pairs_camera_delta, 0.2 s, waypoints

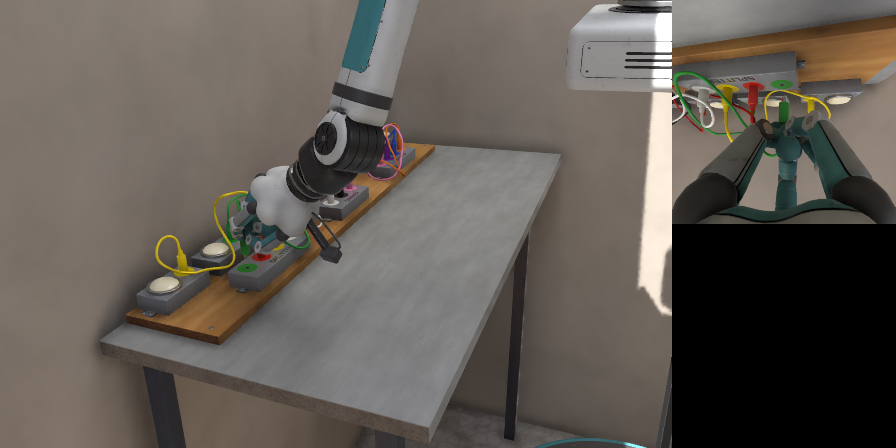R -131 17 953, -59 47 66, -80 -46 -38, 17, tips 0 19 117, -3 3 131, 3 9 145, 15 -15 90, -11 -1 145. Base. Camera 473, -5 -92 -38

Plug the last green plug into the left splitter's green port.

position x=-3 y=+6 z=+4 rotation rx=-0.3 ry=-0.3 rz=+0.0 grip=+2 thumb thumb_x=+0 thumb_y=+5 thumb_z=-7 index index_x=-11 index_y=+1 index_z=-12 middle middle_x=-9 middle_y=-9 middle_z=-8 ring ring_x=-2 ring_y=-2 ring_z=+3 little little_x=+12 little_y=+7 little_z=-8
